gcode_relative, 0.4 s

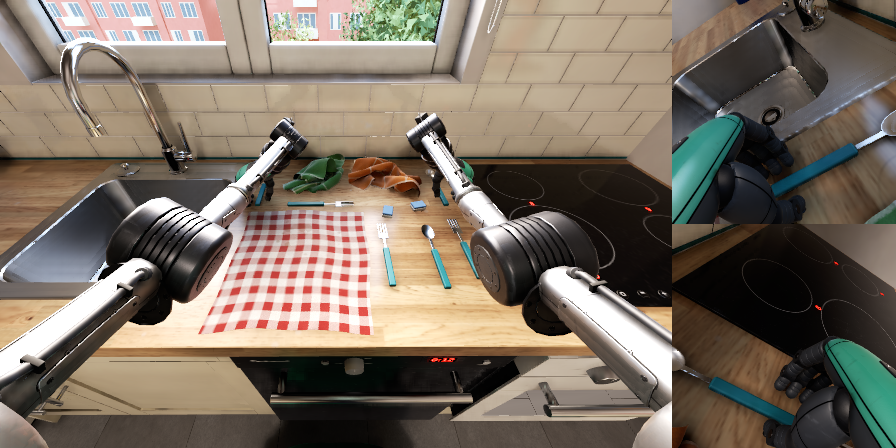R 681 -300 176, 15 -4 -99, -1 -100 4, 30, tips 15 24 124, 21 69 125, 4 69 125, -12 70 122, -28 72 109. L 676 211 167, 16 4 -99, 0 -100 -4, 30, tips 15 -24 124, 21 -70 125, 4 -69 125, -13 -70 122, -28 -72 109. Base. Head 0 39. Camera 120 0 590, 73 0 -69, 0 -100 0

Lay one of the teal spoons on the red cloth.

T1 G91 G1 X0.3 Y-0.3 Z-1.2 A0.0 B0.0 C0.0 S29.6
T2 G91 G1 X0.6 Y0.1 Z-0.4 A0.0 B-0.4 C0.1 S30.3
